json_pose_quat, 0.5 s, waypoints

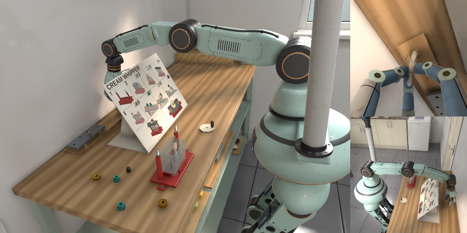R 750 -46 911, 19 -2 -98, -51 86 -11, 7, tips 0 -8 146, 15 9 145, -8 4 145. Base. Camera 5 855 1421, 38 -79 -49, -91 -40 -7
{"arm": {"position": [0.750, -0.046, 0.911], "rotation": [0.091, -0.267, 0.959, -0.035], "gripper": 0.007, "thumb": [0.000, -0.008, 0.146], "index": [0.015, 0.009, 0.145], "middle": [-0.008, 0.004, 0.145]}, "base": [0.000, 0.000, 0.000]}

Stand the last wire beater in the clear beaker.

{"arm": {"position": [0.750, -0.045, 0.920], "gripper": 0.000, "thumb": [0.000, 0.000, 0.142], "index": [0.006, 0.002, 0.140], "middle": [0.000, 0.000, 0.140]}}
